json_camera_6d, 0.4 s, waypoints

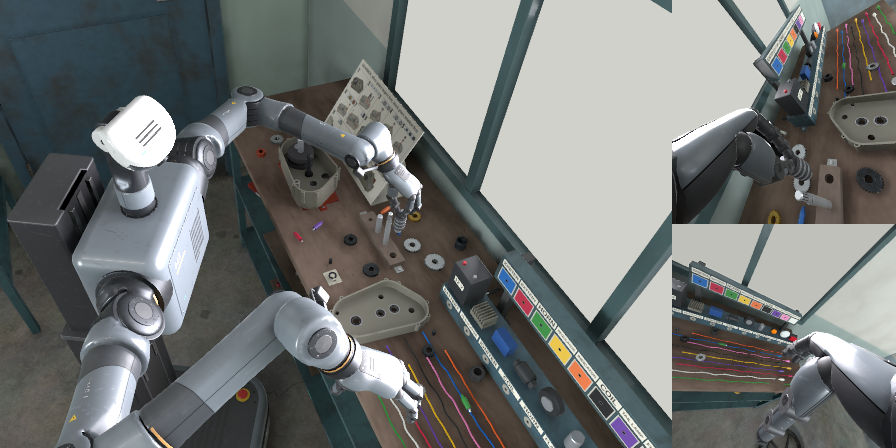R 61 270 907, -5 66 75, 99 10 -2, 96, tips 17 -13 122, 29 106 123, 6 107 125, -18 107 121. L 176 -35 1527, -1 68 73, -88 -35 32, 2, tips 16 -37 123, 24 -53 124, 6 -58 124, -13 -41 58. Base. Camera 1303, 5 -66 -75
{"right": {"position": [0.061, 0.270, 0.907], "rotation": [0.090, -0.742, 0.664, 0.995, 0.100, -0.024], "gripper": 0.096, "thumb": [0.017, -0.013, 0.122], "index": [0.029, 0.106, 0.123], "middle": [0.006, 0.107, 0.125], "ring": [-0.018, 0.107, 0.121]}, "left": {"position": [0.176, -0.035, 1.527], "rotation": [-0.475, 0.643, -0.601, -0.880, -0.354, 0.316], "gripper": 0.002, "thumb": [0.016, -0.037, 0.123], "index": [0.024, -0.053, 0.124], "middle": [0.006, -0.058, 0.124], "ring": [-0.013, -0.041, 0.058]}, "base": [0.000, 0.000, 0.000]}

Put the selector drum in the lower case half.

{"right": {"position": [0.061, 0.271, 0.907], "rotation": [0.090, -0.742, 0.665, 0.995, 0.099, -0.024], "gripper": 0.096, "thumb": [0.017, -0.013, 0.122], "index": [0.029, 0.106, 0.124], "middle": [0.006, 0.107, 0.125], "ring": [-0.018, 0.107, 0.121]}, "left": {"position": [0.183, -0.119, 1.540], "rotation": [-0.574, 0.594, -0.564, -0.819, -0.426, 0.384], "gripper": 0.000, "thumb": [0.019, -0.059, 0.114], "index": [0.023, -0.043, 0.120], "middle": [0.006, -0.045, 0.118], "ring": [-0.013, -0.041, 0.057]}, "base": [0.000, 0.000, 0.000]}
